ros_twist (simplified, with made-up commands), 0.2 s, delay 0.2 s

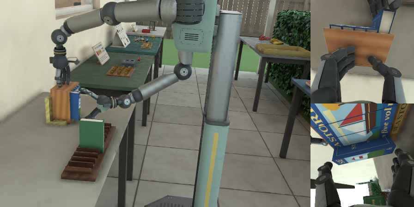R 562 53 104, 85 53 0, -7 12 -99, 126, tips 0 -84 139, 23 83 141, 0 82 142, -23 83 142. L 682 2 199, 0 -2 -100, -4 100 -2, 32, tips 0 23 143, 23 -26 146, 0 -26 146, -23 -26 146. Base. Camera 62 1460 682, 8 -93 -35, -99 -11 6

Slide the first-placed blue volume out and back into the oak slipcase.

right_twist: {linear: {x: -0.016, y: -0.008, z: -0.007}, angular: {x: 0.00, y: 0.00, z: 0.00}}
right_gripper: {position: 0.126}
right_thumb: {thumb_x: 0.000, thumb_y: 0.031, thumb_z: 0.016}
right_index: {index_x: 0.000, index_y: -0.036, index_z: 0.016}
right_middle: {middle_x: 0.000, middle_y: -0.037, middle_z: 0.007}
right_ring: {ring_x: 0.000, ring_y: -0.034, ring_z: 0.007}
left_twist: {linear: {x: 0.000, y: 0.000, z: 0.000}, angular: {x: 0.00, y: 0.00, z: 0.00}}
left_gripper: {position: 0.041}
left_thumb: {thumb_x: 0.000, thumb_y: 0.008, thumb_z: -0.003}
left_index: {index_x: 0.000, index_y: 0.000, index_z: 0.000}
left_middle: {middle_x: 0.000, middle_y: 0.000, middle_z: 0.000}
left_ring: {ring_x: 0.000, ring_y: 0.000, ring_z: 0.000}
cmd_vel: {linear: {x: 0.000, y: 0.000}, angular: {z: 0.00}}
